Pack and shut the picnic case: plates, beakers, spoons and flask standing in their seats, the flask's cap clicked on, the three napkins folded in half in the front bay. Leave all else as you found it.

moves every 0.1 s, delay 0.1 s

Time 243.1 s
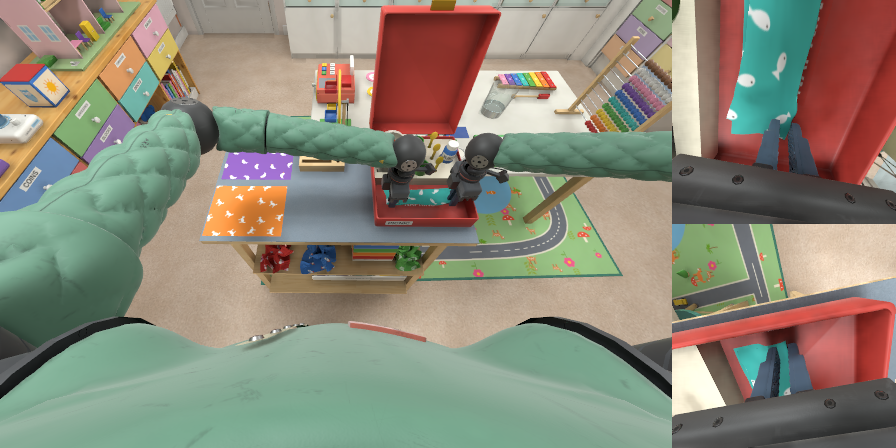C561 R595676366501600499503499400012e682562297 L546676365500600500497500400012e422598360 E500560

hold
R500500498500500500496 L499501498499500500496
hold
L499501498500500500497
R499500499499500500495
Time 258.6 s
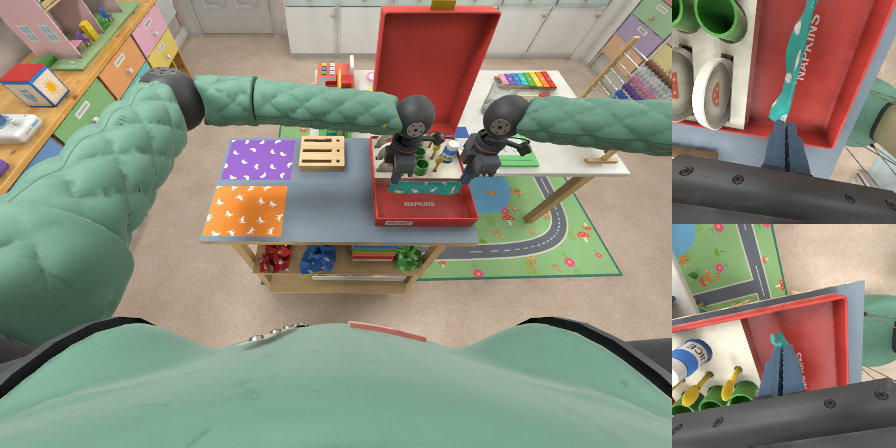C561 R595653368500600498503498400002e685554291 L545653369500600499497499400002e419585364 E500560

hold
hold
hold
hold
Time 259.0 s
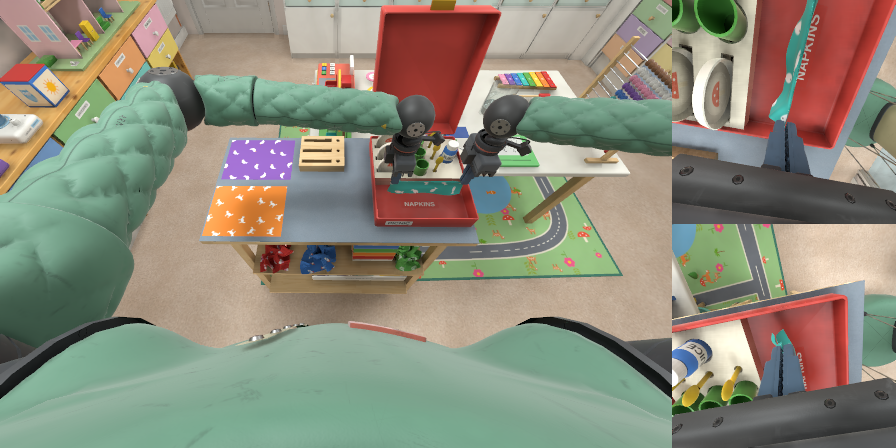C561 R595653368500600498503498400002e685554291 L545653369500600499497499400002e419585364 E500560

hold
hold
hold
hold
hold
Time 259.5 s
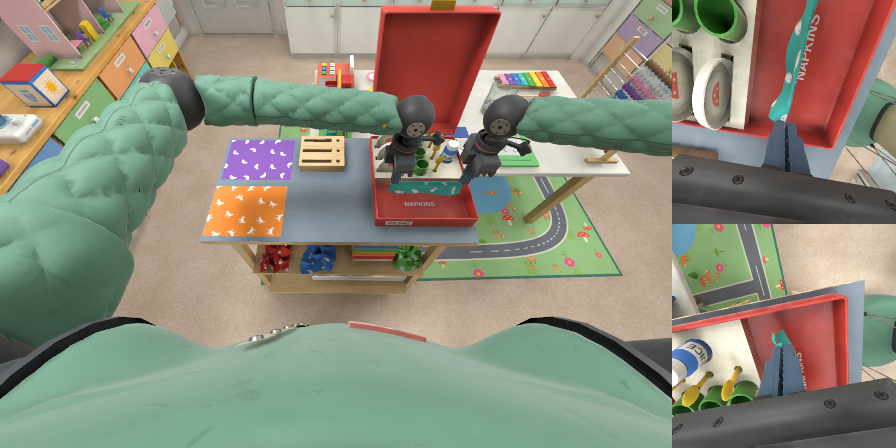C561 R595653368500600498503498400002e685554291 L545653369500600499497499400002e419585364 E500560

hold
hold
hold
hold
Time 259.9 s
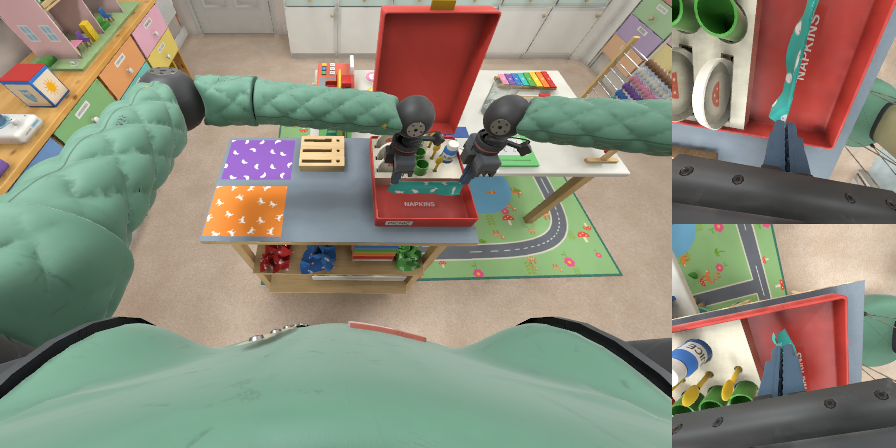C561 R595653368500600498503498400002e685554291 L545653369500600499497499400002e419585364 E500560

hold
hold
hold
hold
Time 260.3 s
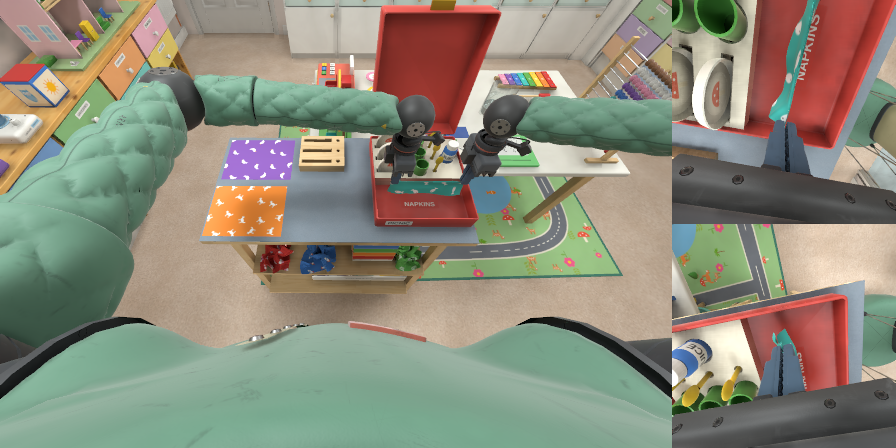C561 R595653368500600498503498400002e685554291 L545653369500600499497499400002e419585364 E500560

hold
hold
hold
hold
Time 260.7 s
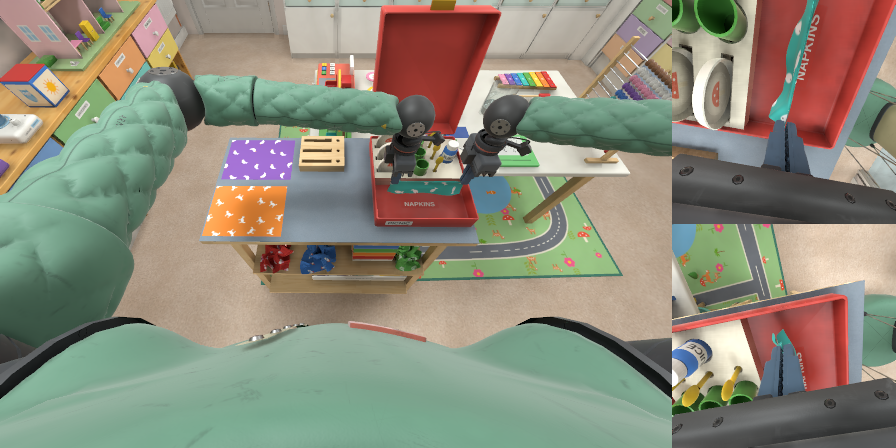C561 R595653368500600498503498400002e685554291 L545653369500600499497499400002e419585364 E500560

hold
hold
hold
hold
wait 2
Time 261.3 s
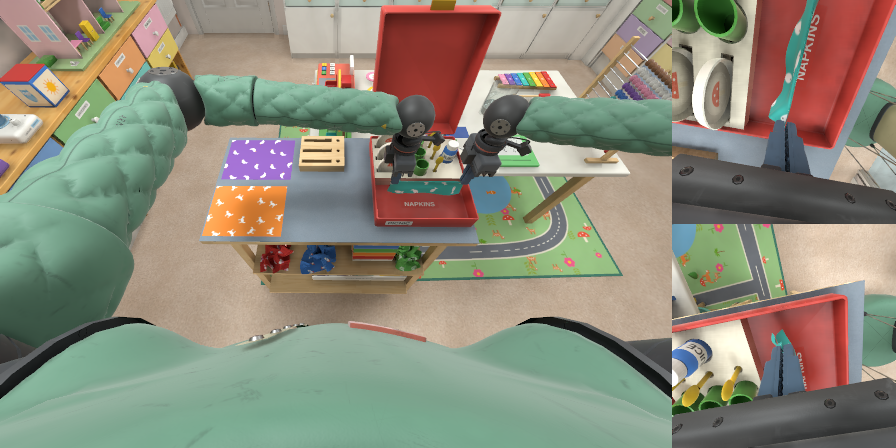C561 R595653368500600498503498400002e685554291 L545653369500600499497499400002e419585364 E500560

hold
hold
hold
hold
hold
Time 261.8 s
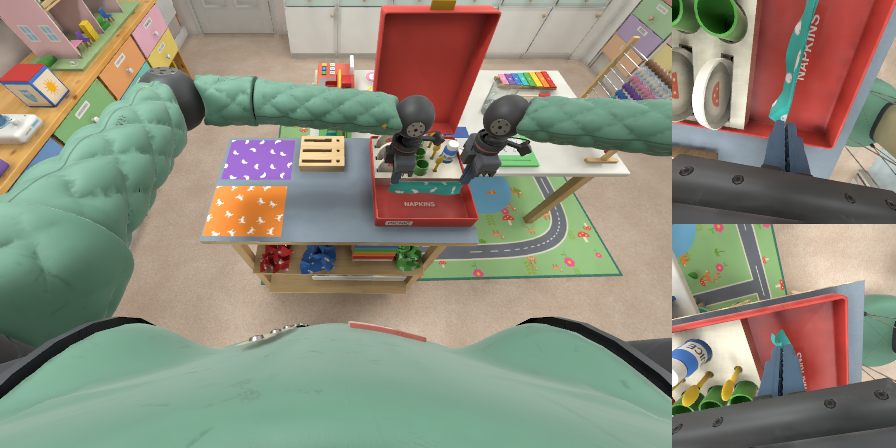C561 R595653368500600498503498400002e685554291 L545653369500600499497499400002e419585364 E500560

hold
hold
hold
hold
